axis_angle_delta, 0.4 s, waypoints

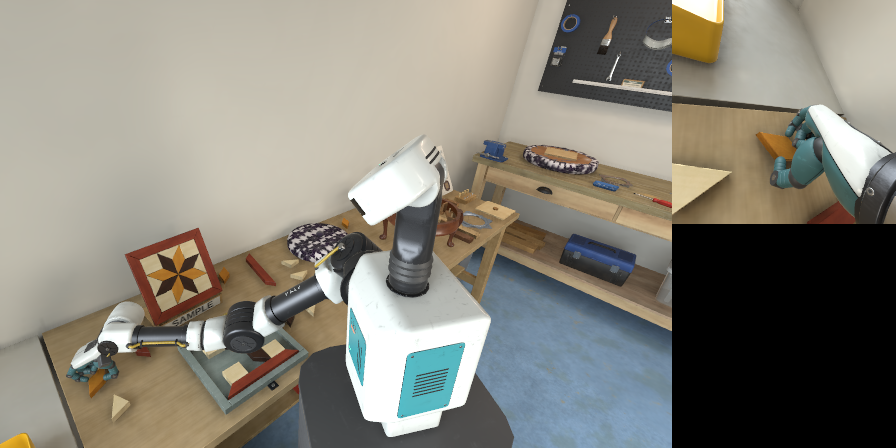R 667 -356 11, 0 0 -100, 100 -8 0, 22, tips 16 20 107, 17 69 108, 6 44 74, -10 40 66, -22 39 59. Base. Camera 260 405 884, -25 -84 -48, -97 25 7

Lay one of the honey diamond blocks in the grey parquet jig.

position: 0.0 0.0 1.1; gripper: 0.6; thumb: 0.1 0.7 -0.2; index: 0.1 -0.6 -0.2; middle: 0.0 0.0 -0.5; ring: 0.0 0.0 -0.5; little: 0.1 0.1 -0.4
base: 0.0 0.0 0.0
